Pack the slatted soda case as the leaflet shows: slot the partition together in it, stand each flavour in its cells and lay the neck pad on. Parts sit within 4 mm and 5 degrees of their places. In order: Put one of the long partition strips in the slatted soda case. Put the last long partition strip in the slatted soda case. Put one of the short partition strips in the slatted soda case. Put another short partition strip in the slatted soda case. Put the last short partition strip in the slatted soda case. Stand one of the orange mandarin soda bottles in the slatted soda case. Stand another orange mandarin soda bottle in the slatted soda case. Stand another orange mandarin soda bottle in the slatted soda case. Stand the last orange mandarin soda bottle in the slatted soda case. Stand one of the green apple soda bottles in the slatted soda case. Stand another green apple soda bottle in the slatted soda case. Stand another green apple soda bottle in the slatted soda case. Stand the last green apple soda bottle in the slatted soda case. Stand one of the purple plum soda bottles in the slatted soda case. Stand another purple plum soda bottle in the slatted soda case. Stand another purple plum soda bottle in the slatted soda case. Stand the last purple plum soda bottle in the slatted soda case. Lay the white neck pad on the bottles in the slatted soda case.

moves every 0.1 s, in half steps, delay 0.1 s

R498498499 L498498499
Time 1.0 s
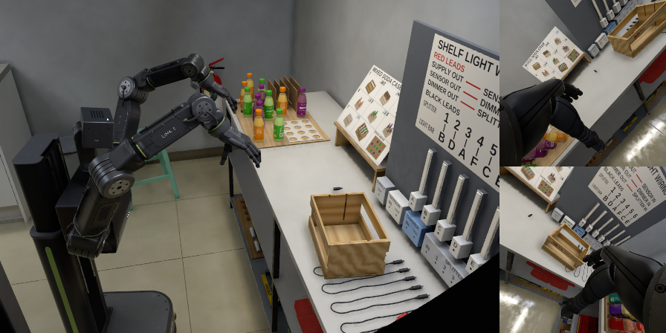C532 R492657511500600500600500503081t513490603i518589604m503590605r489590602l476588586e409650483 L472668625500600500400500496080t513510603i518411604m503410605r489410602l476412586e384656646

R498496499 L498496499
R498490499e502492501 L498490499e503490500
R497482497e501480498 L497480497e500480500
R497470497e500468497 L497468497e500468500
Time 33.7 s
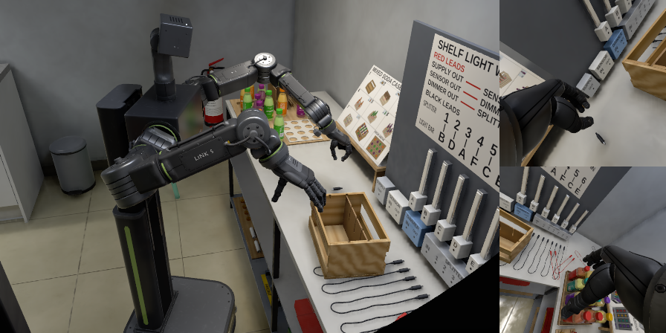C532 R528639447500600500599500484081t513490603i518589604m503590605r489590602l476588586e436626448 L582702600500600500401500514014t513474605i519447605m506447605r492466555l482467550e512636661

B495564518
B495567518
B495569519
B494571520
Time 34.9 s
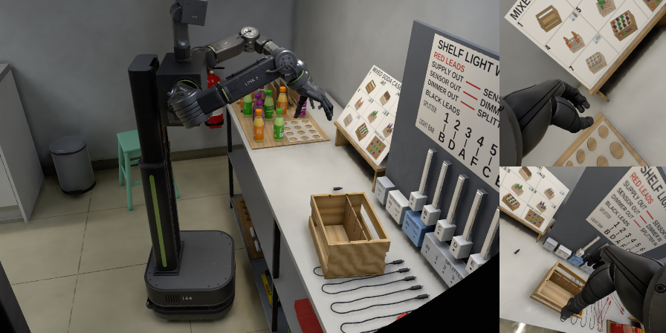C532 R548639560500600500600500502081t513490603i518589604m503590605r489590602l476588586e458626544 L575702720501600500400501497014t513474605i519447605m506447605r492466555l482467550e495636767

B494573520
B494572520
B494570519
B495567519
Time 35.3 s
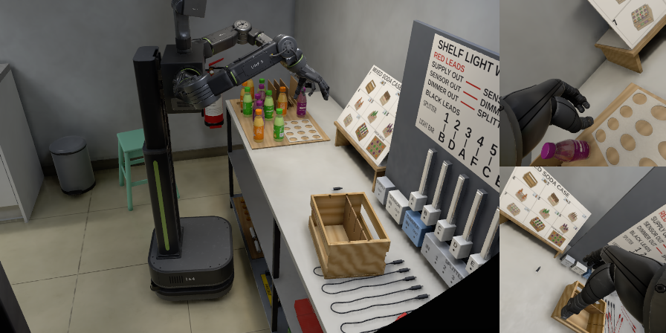C532 R551639597500600500600500508081t513490603i518589604m503590605r489590602l476588586e462626576 L568702759500600500400500491014t513474605i519447605m506447605r492466555l482467550e486636801

B495563518
B495560517
B495556515
B496552514
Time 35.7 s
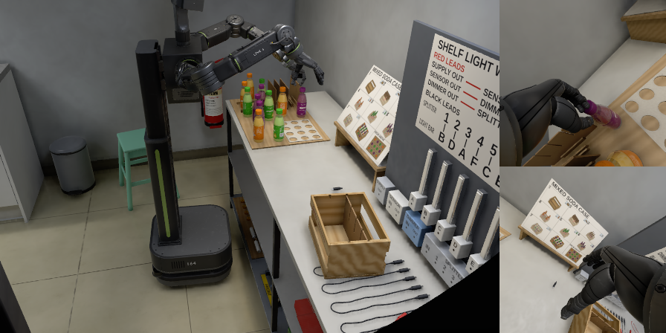C532 R551639630500600500599500513081t513490603i518589604m503590605r489590602l476588586e463626604 L560702792501600500401500486014t513474605i519447605m506447605r492466555l482467550e476636830

B497547514
B497543513
B497538511
B497533509
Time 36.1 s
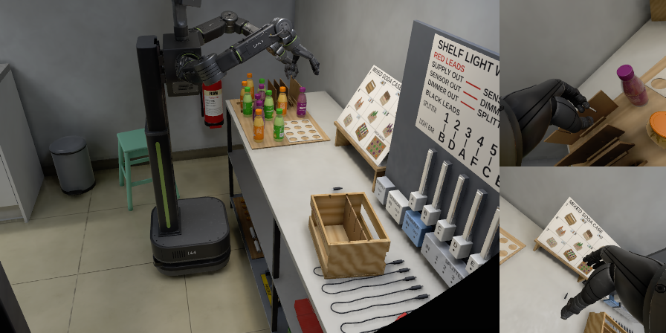C532 R550639653500600500599500517081t513490603i518589604m503590605r489590602l476588586e464626624 L553702816501600500402500482014t513474605i519447605m506447605r492466555l482467550e468636850

B498527507
B499522506
B499517504
B499511503
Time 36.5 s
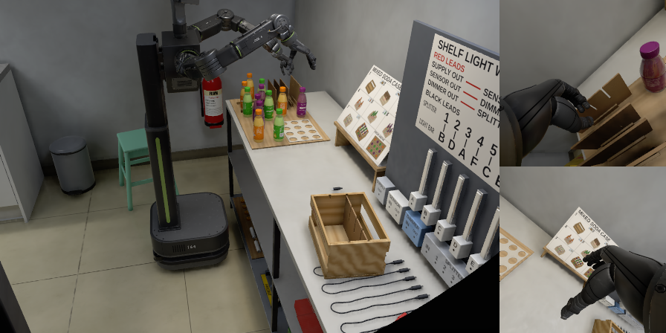C532 R549639665500600500598500518081t513490603i518589604m503590605r489590602l476588586e463626634 L550702828501600500402501480014t513474605i519447605m506447605r492466555l482467550e464636861

hold
hold
hold
hold
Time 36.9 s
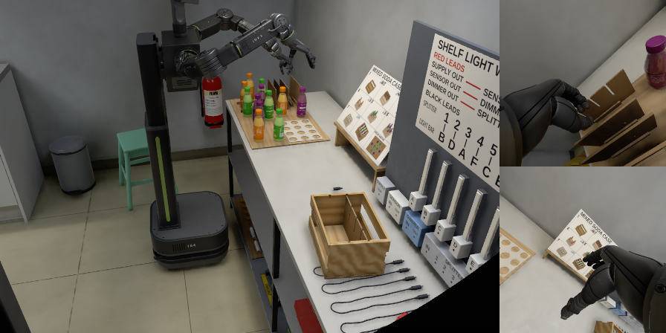C532 R549639666500600500598500519081t513490603i518589604m503590605r489590602l476588586e463626636 L549702829501600500402501480014t513474605i519447605m506447605r492466555l482467550e463636862

hold
hold
hold
hold
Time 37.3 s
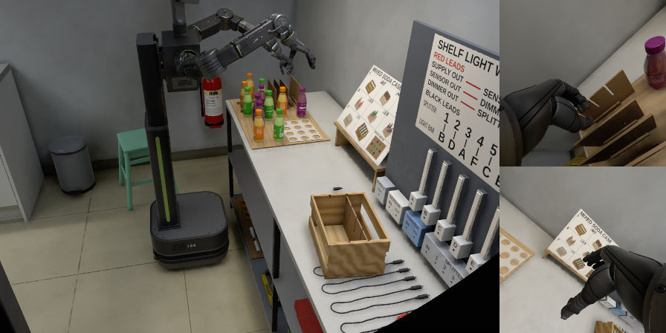C532 R549639666500600500598500519081t513490603i518589604m503590605r489590602l476588586e463626635 L549702829501600500402500480014t513474605i519447605m506447605r492466555l482467550e463636862

hold
L524500512
L552504524
L578516537
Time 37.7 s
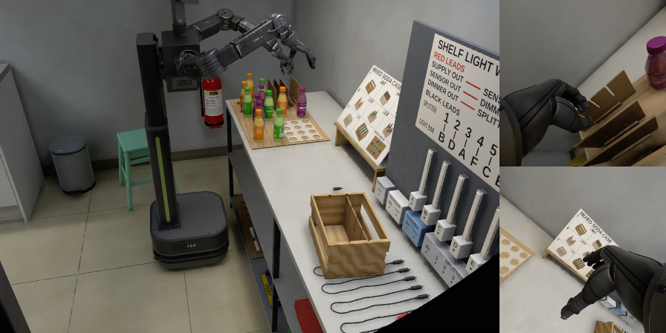C532 R549639666500600500598500519081t513490603i518589604m503590605r489590602l476588586e463626635 L553702830500600500402500480014t513474605i519447605m506447605r492466555l482467550e465637860

L587528539500500500500
L571540534
L546546522
L521536512
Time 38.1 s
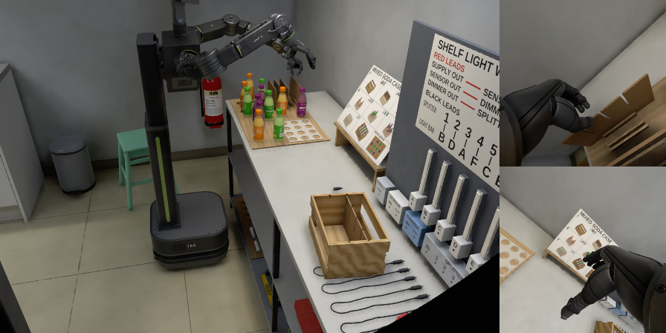C532 R550639666500600500598500519081t513490603i518589604m503590605r489590602l476588586e463626635 L566708836499600500402499480014t513474605i519447605m506447605r492466555l482467550e473644853

hold
hold
hold
hold
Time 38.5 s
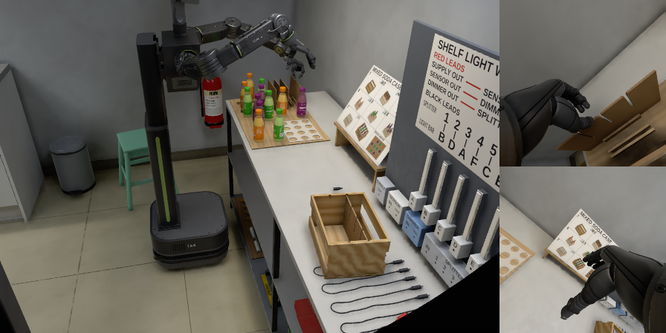C532 R549639666500600500598500519081t513490603i518589604m503590605r489590602l476588586e463626635 L567710836500600500402500480014t513474605i519447605m506447605r492466555l482467550e473646852

hold
hold
hold
L496500499
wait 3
L494520508500498500500e504506495
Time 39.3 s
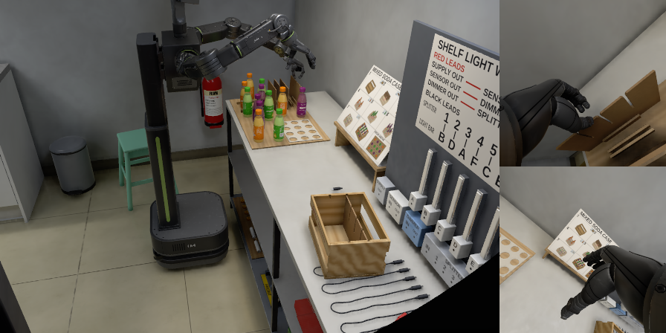C532 R549639666500600500598500519081t513490603i518589604m503590605r489590602l476588586e463626635 L567711836500600500402500480014t513474605i519447605m506447605r492466555l482467550e473646852

L490542515e505518497
L490556515e507528495
L492554509500498500500e506528492
L495536503
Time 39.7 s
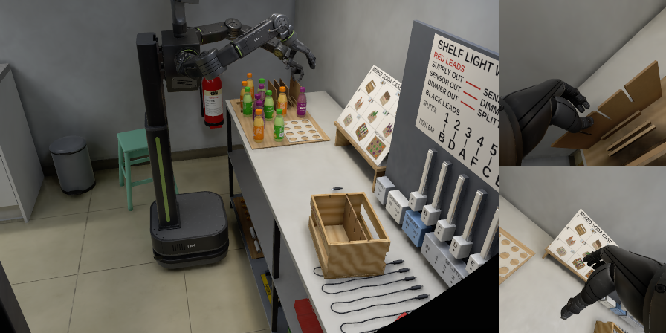C532 R549639666500600500598500519081t513490603i518589604m503590605r489590602l476588586e463626635 L566717838500600500402500479014t513474605i519447605m506447605r492466555l482467550e474649852

hold
L497502500
hold
hold
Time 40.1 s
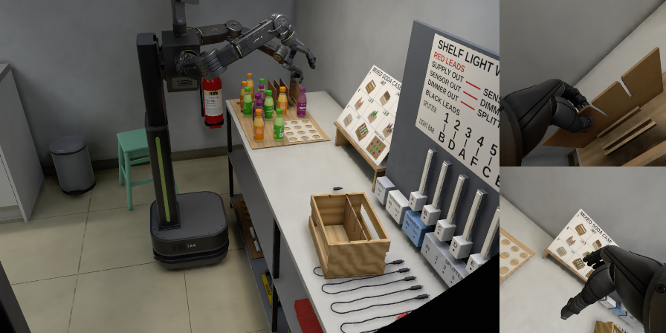C532 R549639666500600500598500519081t513490603i518589604m503590605r489590602l476588586e463626635 L566721838500600500402500479014t513474605i519447605m506447605r492466555l482467550e474650851

Lt500497500i501503500m500503500
Lt500495500i501505500m500505500
Lt500495500i500505500
Lt500495500i500506500m500505500
Lt500495500i500506500m500505500
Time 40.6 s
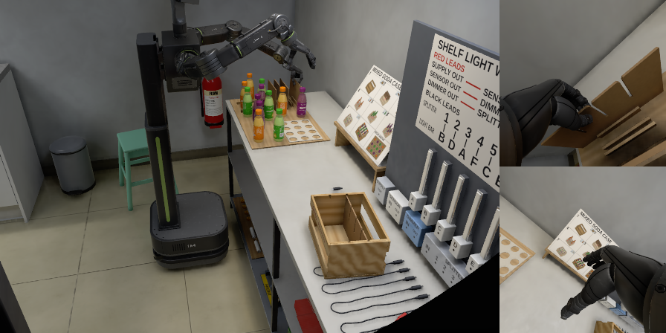C532 R549639666500600500598500519081t513490603i518589604m503590605r489590602l476588586e463626635 L566721838500600500402500479004t513469605i520453606m506452605r492466555l482467550e474650851

Lt500495500i500506500m500505500
Lt500499499i499502499m500502499
Lt500494497i499503498m499502498l500500499
Lt501489495i498505497m499503497r500500497l500500498
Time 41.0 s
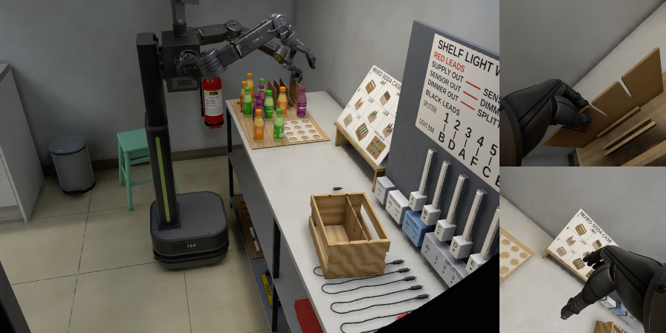C532 R549639666500600500598500519081t513490603i518589604m503590605r489590602l476588586e463626635 L566721838500600500402500478001t513469605i520455606m506455605r492466555l482467550e474650851

Lt501488496m499503498l501500498
Lt501490497l501500498
Lr500500498l501500498
Lr500500498
Lr500500498l500500498
